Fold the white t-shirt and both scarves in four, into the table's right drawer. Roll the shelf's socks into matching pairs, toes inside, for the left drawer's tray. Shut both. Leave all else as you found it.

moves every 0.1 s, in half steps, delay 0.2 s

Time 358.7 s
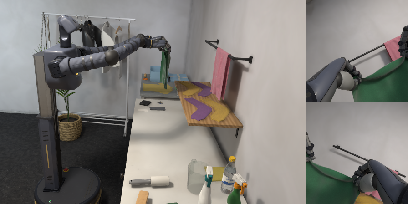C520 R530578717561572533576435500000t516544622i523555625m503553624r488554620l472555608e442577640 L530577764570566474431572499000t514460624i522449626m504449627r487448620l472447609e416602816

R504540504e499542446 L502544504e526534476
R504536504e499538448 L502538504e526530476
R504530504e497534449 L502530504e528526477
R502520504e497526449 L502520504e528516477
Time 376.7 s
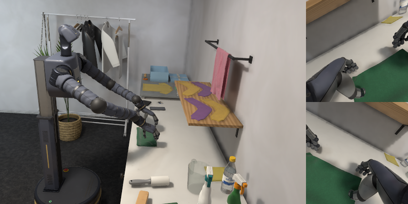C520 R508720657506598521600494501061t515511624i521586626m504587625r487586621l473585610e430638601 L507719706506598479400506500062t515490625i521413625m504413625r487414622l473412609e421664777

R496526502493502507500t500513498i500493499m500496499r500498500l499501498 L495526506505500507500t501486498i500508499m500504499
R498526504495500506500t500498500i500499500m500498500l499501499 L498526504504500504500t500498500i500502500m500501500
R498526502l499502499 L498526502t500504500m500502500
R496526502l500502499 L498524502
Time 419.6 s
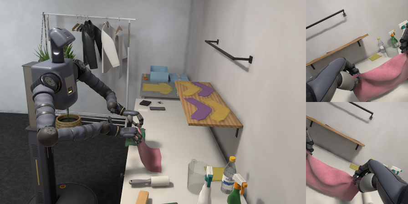C520 R486687584549583525586449500000t516544623i521557626m504555625r488556620l473553609e386648513 L486687633549584475414550500000t517455622i521443626m504444625r488444620l473447608e424668724

R464514500499500506500e483492488 L464514500499500506500
R478508500e493492493 L478508500
hold
hold
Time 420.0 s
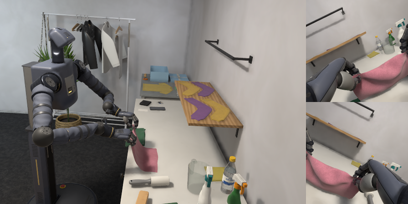C520 R479690584546585525588452500000t516544623i521557626m504555625r488556620l473553609e383647511 L479690633546585475412548500000t517455622i521443626m504444625r488444620l473447608e421671725

hold
hold
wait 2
R502510500500500504500 L504510500500500504500
R506522501501500508500 L506522501499500508500
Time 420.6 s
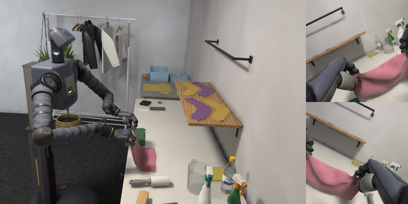C520 R479690584546585525588452500000t516544623i521557626m504555625r488556620l473553609e383647511 L479690633546585475412548500000t517455622i521443626m504444625r488444620l473447608e421671725

R510526501501500508500 L508526501499500508500
R510526501499500508500 L510526501499500508500
R510524499499500510500 L512524501499500510500
R512522499499500510500 L512522501501500510500
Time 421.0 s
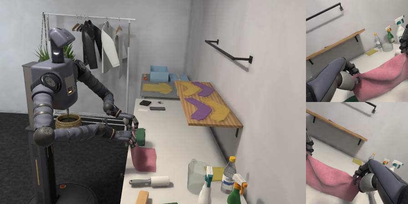C520 R480694584542587526590457500000t516544623i521557626m504555625r488556620l473553609e385648513 L480695633542587474410543499000t517455622i521443626m504444625r488444620l473447608e421671725

R512522501499500510500 L512522501501500510500e510494497
R514522501499500510500 L514522499499500510500
R516522500501500510500 L516522500499500510500
R518520502501500510500 L518520502499500510500
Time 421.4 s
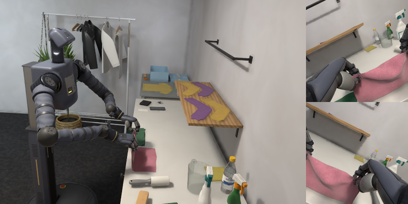C520 R482700584535590525593464500000t516544623i521557626m504555625r488556620l473553609e389648514 L482700633535590475407536500000t517455622i521443626m504444625r488444620l473447608e422670724

R518520500499500510500 L518518502499500510500
R520520500499500510500 L520518500501500510500
R520520500499500510500 L520520500501500510500
R522518500499500510500 L520520502499500510500
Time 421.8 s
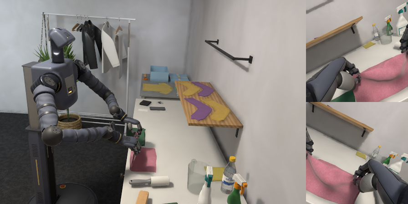C520 R486704584528592526596471500000t516544623i521557626m504555625r488556620l473553609e394648517 L486704633528592474404529499000t517455622i521442626m504444625r488444620l473447608e424670722

R522520502501500510500e531490513 L522522502499500510500
R522520500501500510500 L524522500501500510500
R524520500499500510500 L524520500501500510500
R524520500499500510500 L524520500499500510500
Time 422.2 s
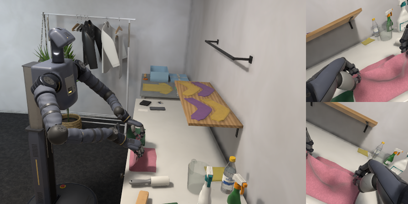C520 R491709584521594526598478500000t516544622i521557626m504555625r488556620l473553609e400646519 L491709633521594474402522499000t517454622i521442626m504445625r488444620l473447608e426669720

R524522500499500510500 L526522503499500508500e515490489
R526520501499500508500 L526520501499500508500
R528520501499500508500 L526518501499500510500
R526520501499500510500 L524520500501500510500
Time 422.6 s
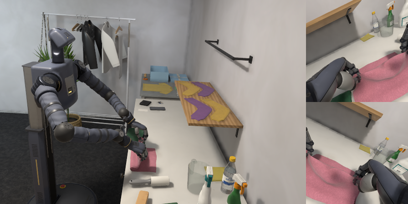C520 R496714584514596526599486500000t516544622i521557626m504555625r488556620l473553609e406645523 L496714633515596474401515500000t517454621i521442626m504446624r488444620l473447608e429667718

R524518500499500510500 L526518501501500508500
R524518500501500508500 L524518500499500508500
R526516501501500508500 L524516502499500508500
R524518500499500508500 L524516502499500508500
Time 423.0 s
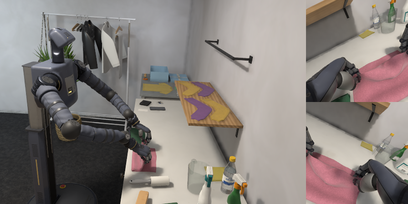C520 R501718584507596526600492501000t516544622i521557626m504555625r488556620l473553609e413644528 L501718633507596475400508500000t517454621i521442626m504446624r488444620l473447608e431666714

R524516500499500508500 L526516501499500508500t501482491
R522518500499502510500 L524518500501500508500
R524514500499502508500 L524516500501500508500
R524514500499500508500 L522514500499500508500
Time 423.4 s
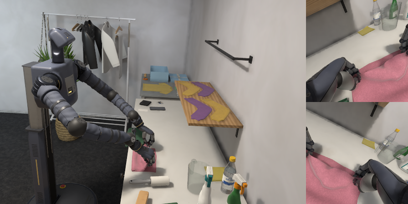C520 R506722584501597526600499500000t516544622i521557626m504555625r488556620l473553609e419643534 L506722633501597474400501500000t518453621i521442626m504446624r488444620l473447608e434664710

R522514500499500508500e527496535 L522512502499500508500
R520512500499500508500 L520510500499500508500
R520510500499500506500 L520510500499500508500
R518510500499500506500 L518510502499498506500
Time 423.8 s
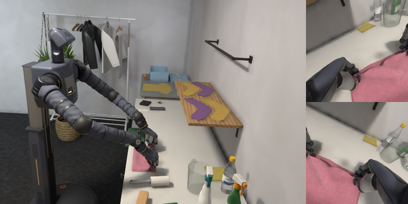C520 R511725584495597526600505500000t516544622i521557626m504555625r488556620l473553609e424643541 L511725633495596474400495500000t518453621i521442626m504446624r488444620l473447608e436663705

R518508500499500506500 L518508500502498504500
R516508502499500506500 L516508502502500504500
R512506501499500506500 L512506501499500506500
R508506501500500504500 L508506503499500506500
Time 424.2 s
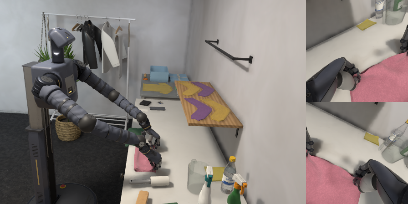C520 R515727584490596526600510500000t516544622i521557626m504555625r488556620l473553609e427645548 L515727633491596474400490499000t518453621i521442626m504446624r488444620l473447608e438661701

Rt501515493i499487495m501496498r500500501l500501500 L504502498t500489495i499513495m500504498r500500501l500498501
Rt500501499i499496498m501501499r500503501l499506500 Lt498503501i500504498m500498500r500497501l499494501
R500500498500500500500t499490502i499502500m500505501r500505501l501507500 Lt498512503i500498500m500494501r500495501l500492500
Rt499489502i499503500l499507500 Lt497514503l500493500
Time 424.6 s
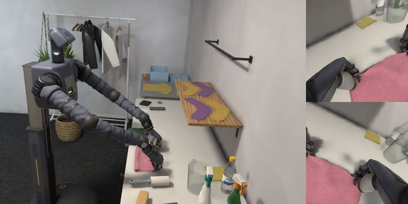C520 R516728584488596526599513500000t516544622i522557626m504556625r488556621l473553609e428646551 L516728633488596474401487500000t517453621i520442626m504446624r488444621l473446609e439660699

Rt499484502i500508500m500508501r500506501l500508500 Lt498517503i500493500m500491501r500494501l500492500
Rt500493501i500504500m500503500r500503500 Lt499508501i500496500m500497500r500497500l500496500
Rt500493500i500507500m500506500r500506500l500508500 L500500502500500498500t500507500i500493500m500494500r500494500l500493500
R500498500500500498500t500498500i500503500m500503500r500503500l500504500 Lt500501500i500497500m500498500r500497500l500497500
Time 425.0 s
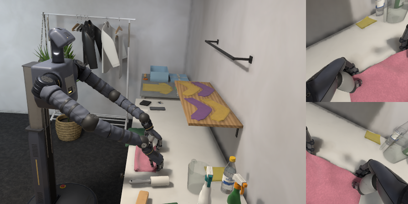C520 R516728584488596526599513500016t515531624i521562625m504562626r488562622l472563609e428646552 L516728633488596474401487500016t515469625i521438626m504438625r488438622l472436609e439660699

R502498500500500496500t500497500i500504500m500504500r500504500l500505500 L502500500500500496500t500503500i500496500m500496500r500496500l500495500
R506500501501500494500t500498500i500503500m500503500r500503500 L506500499501500494500t500503500m500497500r500497500
R510500501499500492500t500498500 L512500499501500494500i500498500
R516500502499500492500t500498500l500501500 L516500500501500492500i500498500m500498500l500498500
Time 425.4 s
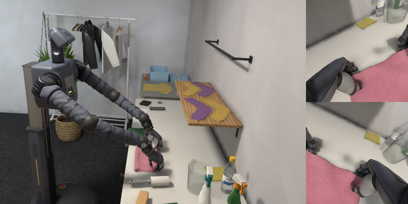C520 R517728584490596526599511500025t515527624i521567625m504567625r488567622l472569609e427646551 L517728633490596474401490500024t515473625i521433625m504434625r488433622l473431609e439661699

R520498502501500492500l500501500 L520498500499500492500l500499500
R522500500501500492500i500501500m500501500r500501500l500501500 L520500502499500492500r500499500l500499500
R518500500501500492500l500501500 L518500502501500492500m500499500
R512500501499500492500t500496500i500503500m500504500r500504500l500504500 L512498499501500492500t501504500i500497500m500496500r500496500l500496500
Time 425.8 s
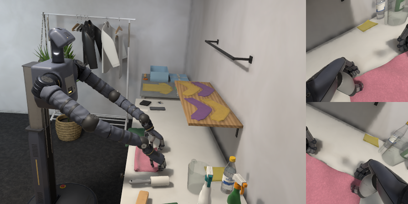C520 R521728584495597526600505500028t515525624i521569625m504568626r488569621l473571609e428647554 L520728633495596474400495500029t514475624i521431626m504431625r488431622l473429609e439660697

R506494499499500490500i500503500 L506494499501500490500i500496500
R502488500499500488500i500503500 L498488500499500488500e496502520
R498480498499502486500t500494500i500506500m500505500r500505500l500505500 L496482502499500486500t500506500i500495500m500495500r500495500l500495500e495502526
R494474501501500486500t501497500i500503500m500503500r500503500l500503500e494476459 L496476502499500486500t500503500i500497500m500497500r500497500l500497500e495504526
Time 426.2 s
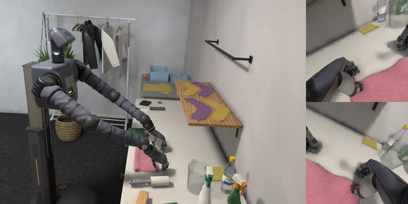C520 R523727584502597525600498500035t515522624i521571625m504572626r488572622l473574609e427647553 L523727633502597475400502500035t515478624i521428626m504428625r488428622l473425609e439661698

R490474501t501495500i500505500m500505500r500505500l500505500 L492476501t500505500i500495500m500495500r500495500l500495500
R488478501500500496500 L488478499500500496500i500497500
R482480500t500496500i500504500m500504500r500504500l500504500 L482480498t500504500i500496500m500496500r500496500l500496500
R476482500t500497500 L476482500t500503500
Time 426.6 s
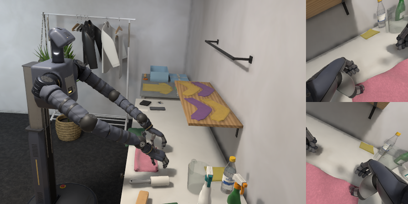C520 R522722584509596526600490500044t515518624i521576625m504577626r488577622l473579609e426643545 L522722633509596474400510500044t515483624i521423626m504423625r488423622l473421609e438661703

R468482499t500497500i500503500m500503500r500503500l500503500 L468482501t500503500i500497500m500497500r500497500l500497500
R460484500t500497500i500503500m500503500r500503500l500503500 L462482500t500503500i500497500m500497500r500497500l500497500
R456484500t500497500 L456484500t500503500
R456484500 L456486500
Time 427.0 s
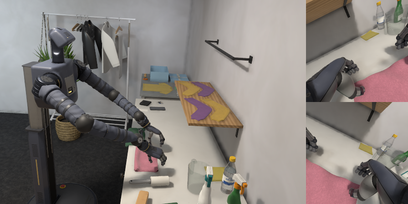C520 R517718584510596525599489500051t515514624i521580625m504580626r488581622l473583609e421642537 L516718633510596474401510500052t515486624i521420626m504420625r488419622l473417609e436663709

R472490499 L472490499
R490498501
hold
hold
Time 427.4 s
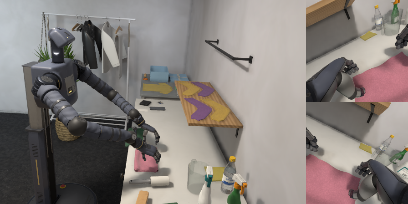C520 R509716584510596525599489500055t515512624i521582625m504582626r488582622l473585609e417642532 L509716633510596474401510500056t515488624i521418626m504418625r488418622l473415609e434664712

R500500500
hold
L498500500
hold
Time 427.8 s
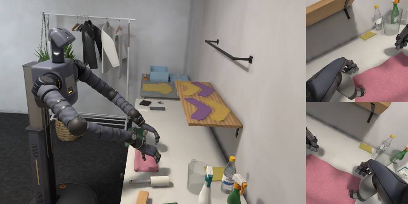C520 R509716584510596525599490500055t515512624i521582625m504582626r488582622l473585609e417642532 L509716633510596474401510500056t515489624i521418626m504418625r488418622l473415609e434664712

R500500500
hold
hold
R494512499496500504500 L494514501504500504500
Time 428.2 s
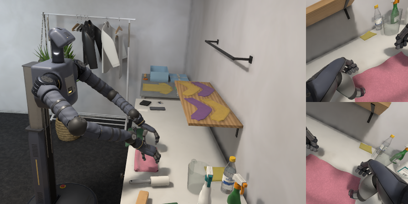C520 R509716584510596525599490500055t515512624i521582625m504582626r488582622l473585609e417642532 L509716633510596474401510500056t515489624i521418626m504418625r488418622l473415609e434664712

R490526499491500509500 L490526503509500509500l500501500
R490532501491500511500 L488532503511500511500
R494528501491500509500t500501500i500499500m500499500l500499500e516498518 L490528503509498509500t500499500i500501500m500501500
R494528501489500509500 L492526501509498509500e507496487
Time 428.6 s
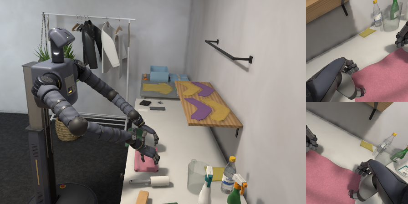C520 R508720584505598521600495500055t515512624i521582625m504582626r488582622l473585609e418643534 L507721634505598479400505500056t515489624i521418626m504418625r488418622l473416609e434664710

R496524502491500507500 L494524501509500507500
R498522502 L498522502506500505500
R498522500498502502500 L498524500
R498522500 L498520500
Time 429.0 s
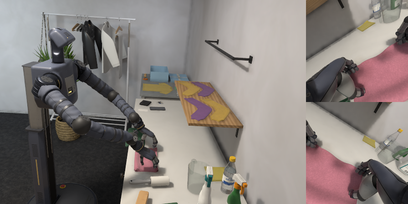C520 R507726584500599516600500500054t515512624i521581625m504581626r488582622l473584609e421643537 L506726634500599485400500499054t515488624i521419626m504419625r488418622l473416609e435664707

R498518500 L500518500
R500510500 L500512500
hold
R498504500
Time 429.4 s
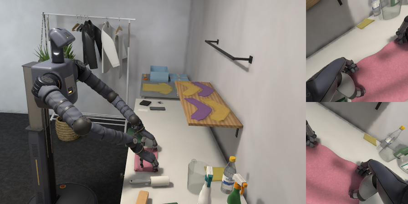C520 R506729584500599515600500500054t515512624i521581625m504581625r488582622l473584609e421645539 L506729634500599485400500499054t515488624i521419626m504419625r488418622l473416609e434665706

Rm500501500 L496504500
R494504499 L492504499
R488504499 L488504501
R482504498 L482504500r500501500
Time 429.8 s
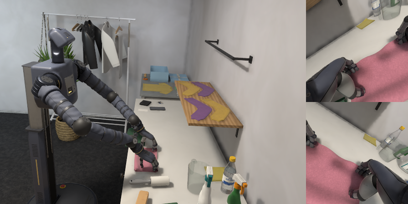C520 R506729584500599515600500500054t515512624i521581625m504582625r488582622l473584609e420645538 L505729634501599485400500499054t515488624i521419626m504418625r488418622l473416609e434666706

R478504498 L478504500
R472504499m500499500 L476504500
R470504499 L472504499m499500500
R468504499 L468504499
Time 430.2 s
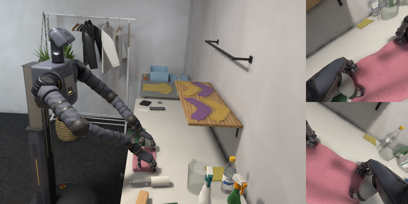C520 R502729584500599515600500500054t515512624i521581625m504582625r488582622l473584609e418646535 L501729634501599485400501499054t515488624i521419626m504418625r488418622l473416609e432667708

R466502499m500499501 L466504499
R464502497 L466504501
R464504499m500498501 L466504501m500501501e490504515
R464504499m500498500 L468504499e493502513
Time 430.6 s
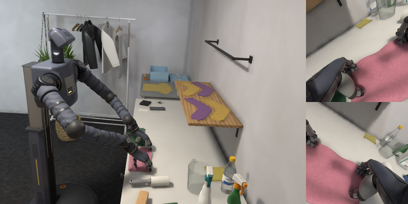C520 R495729583500599515600500500054t515512624i521581625m504582625r488582622l473584609e413647531 L495729634501599485400501499055t515488624i521419626m503418625r488418622l473416609e430669711

R466504499 L468504499
R470504499 L470506499m501502500
R472504497e485496485 L472506499
R476504498e489496487 L476506500
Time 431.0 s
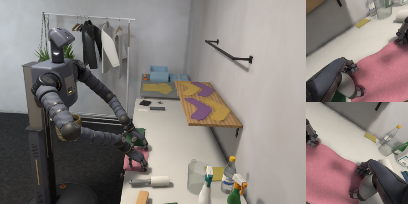C520 R488729583500599515600500500054t515512624i521581625m504581625r488582622l473584609e409648527 L488729633501599485400501499055t515488624i521419626m504418626r488418622l473416609e428670713

R480504498e491498491 L480504500
R484504498 L484504500
R490504499 L490504501
R494504501
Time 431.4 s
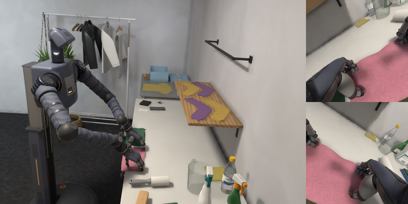C520 R484729583500599515600500500054t515512624i521581625m504581625r488582622l473584609e407647525 L484729633501599485400501499054t515488624i521419626m505418625r488419622l473416609e427671714

Rm500500501
R498498500500500498500 L498498500500500500500m499502501
R498490500500500496500 L496492500500500496500
R498480500501500494500 L496482500501500494500
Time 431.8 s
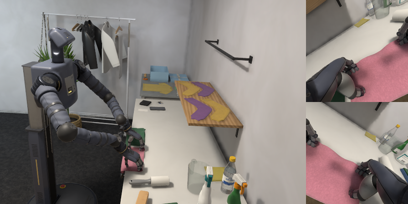C520 R483729583501599515600499500054t515512624i521581625m504581626r488582622l473584609e406647524 L484729633501599485400501499054t515488624i521419626m504419625r488419622l473416609e426671714

R498472500501500492500i500501500m500501499 L498472502499500494500m500499500r500499500
R498468500501500488500 L498466502499500488500m500498499
R498466502500498484500t500499500l500501500 L496466502500500482500t500501500i500499500l500499500
R496462502500500480500 L494462501500500478500
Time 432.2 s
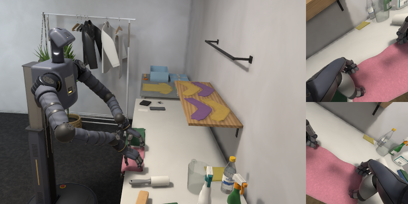C520 R483724583507599515600493500054t515512624i521582625m504581625r488582622l473584609e403647522 L483724633507599485400507499054t515488624i521419626m504419626r488418622l473416609e426671716

R494458501500500476500 L494458501500500478500m500499500e497498514
R494454503500500476500 L494454503500500478500e499496514
R496452504500500478500 L496452504500500478500e499496512
R498468504501500486500 L496470502501500486500
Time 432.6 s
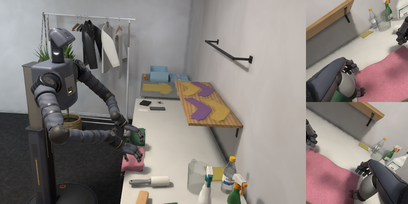C520 R483715583523596515597476500055t515512624i521582625m504582625r488582622l473585609e397648518 L483715634523596485403523499055t515488624i521418626m504418625r488418622l473415609e425671719

hold
R502500500
hold
L500500500
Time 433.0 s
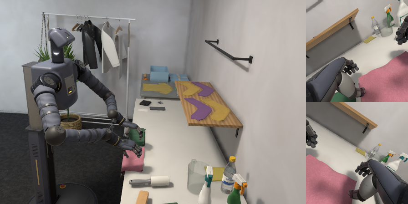C520 R483711584529594515596470500055t515512624i521582625m504582625r488582622l473585609e395648517 L482711634529595485404529499056t515488624i521418626m504418625r488418622l473415609e425670720

hold
hold
R500502500
hold
hold
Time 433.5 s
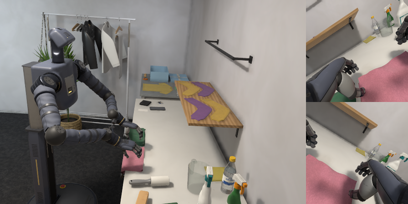C520 R483711584529594515596470500055t515512624i521582625m504582625r488582622l473585609e395648517 L482711634529595485404529499056t515488624i521418626m504418625r488418622l473415609e425670720

hold
B496500505
B484500519
R498498502 L498498502 B470499536
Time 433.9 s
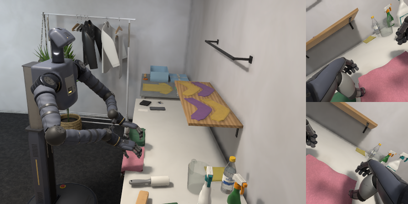C520 R483711584529594515596471500055t515512624i521582625m504582625r488582622l473585609e395648518 L482711634529595486404529499056t515488624i521418626m504418625r488418622l473415609e424670720

R493494505 L491494505 B464498546
R491492507498500498500 L489494507498500498500 B468499540
B482500521
L509504495 B490500505
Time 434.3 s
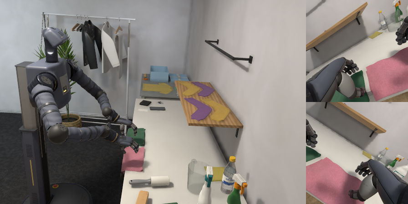C520 R474710602528594518595470511055t515512624i521582625m504582625r488582622l473585609e396649525 L468710652531594489405530488056t515488624i521418626m504418625r488418622l473415609e401670730

R513510491 B486500499
B472500498
L488494501 B459500499
B449500500
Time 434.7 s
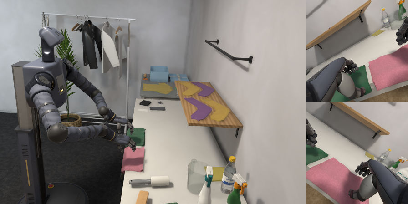C520 R471713602526595519595472512055t515512624i521582625m504582625r488582622l473585609e389648525 L464712652529595489405528487056t515488624i521418626m504418625r488418622l473415609e392670730

R476490502 B442500500
B438500500
B438500500
B442500501
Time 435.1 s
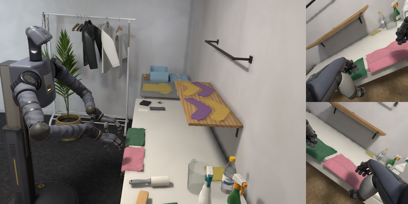C520 R442710602528594518595470512055t515512624i521582625m504582625r488582622l473585609e364648524 L435710651531594489405530487056t515488624i521418626m504418625r488418622l473415609e368671730

B450500501
B460500500
L500498500 B472500500
B485500500
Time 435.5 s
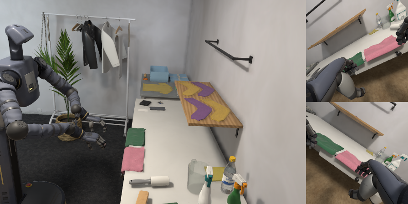C520 R422711602527594518595470512055t515512624i521582625m504582625r488582622l473585609e343649525 L415711652531595489405529487056t515488624i521418626m504418625r488418622l473415609e347670729

hold
hold
hold
hold
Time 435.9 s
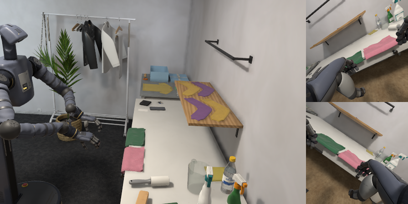C520 R418711602527594518595470512055t515512624i521582625m504582625r488582622l473585609e339649525 L412711652531594489405529487056t515488624i521418626m504418625r488418622l473415609e343670730

hold
hold
hold
hold
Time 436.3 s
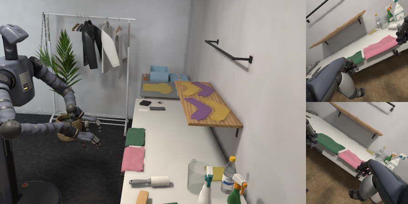C520 R418711602527594518595470512055t515512624i521582625m504582625r488582622l473585609e339648525 L411711651531594489405530487056t515488624i521418626m504418625r488418622l473415609e343670730

hold
R498498500 L498498500
Re500504498 Le502506502
R500498500e502508496 L500498500e504512502
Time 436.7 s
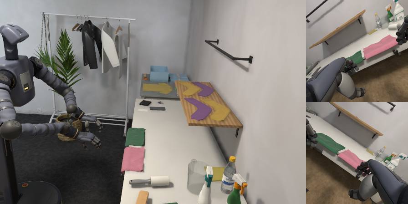C520 R418711602527594518595470512055t515512624i521582625m504582625r488582622l473585609e339648525 L411711652531595489405529487056t515488624i521418626m504418625r488418622l473415609e343670730

Re503510494 Le506516503
Re503510494 Le508516503
Re503512494 Le508518503
Re503514494 Le508522503
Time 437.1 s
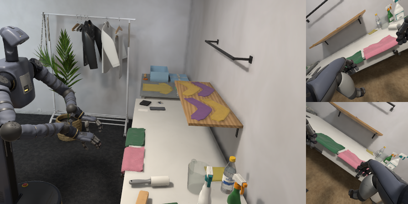C520 R418711602527594519595470512055t515512624i521582625m504582625r488582622l473585609e340650524 L412711652531594489405529487056t515488624i521418626m504418625r488418622l473415609e344673730

Re503518492 Le510524503
Re503520492 Le510526501
Re503520492 Le512528501
Re503520492 L500498500e512530501
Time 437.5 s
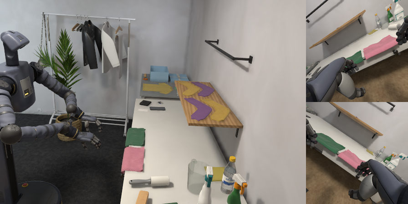C520 R418711602527594518595470512055t515512624i521582625m504582625r488582622l473585609e340654522 L411711652531594489405529487056t515488624i521418626m504418625r488418622l473415609e346679731

Re503520492 Le512530501
R500498500e503520494 Le514528499
Re503522494 Le514528499
Re503522494 Le514528497
